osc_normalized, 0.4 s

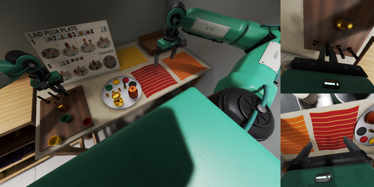R 430 -399 907, 0 0 -100, 0 100 0, 110. L 606 187 813, 0 0 -100, 1 100 0, 13. Base. Head -32 57. Camera 114 -38 1260, 46 -29 -84, -53 -85 0

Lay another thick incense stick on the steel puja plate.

[0.000, 0.000, 0.000, 0.000, 0.000, 0.000, -1.00, 0.001, -0.001, 0.002, 0.000, 0.000, 0.000, 0.87, 0.000, 0.000, 0.000, 0.000, 0.000]
